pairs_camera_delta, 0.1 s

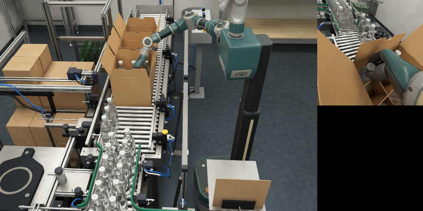R -101 -191 2089, 24 88 40, -80 41 -44, 16, tips 16 32 123, 21 63 125, 3 64 124, -13 60 122, -28 62 109. Base. Camera 1436, -3 -76 -65

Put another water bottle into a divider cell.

position x=+4 y=+2 z=+1 rotation rx=+0.1 ry=+0.1 rz=-0.1 grip=-15 thumb thumb_x=+2 thumb_y=+14 thumb_z=-5 index index_x=+0 index_y=-10 index_z=-3 middle middle_x=+0 middle_y=-5 middle_z=-2 ring ring_x=+0 ring_y=+0 ring_z=+0 | base forward=+0 left=+0 turn_left=+0.0
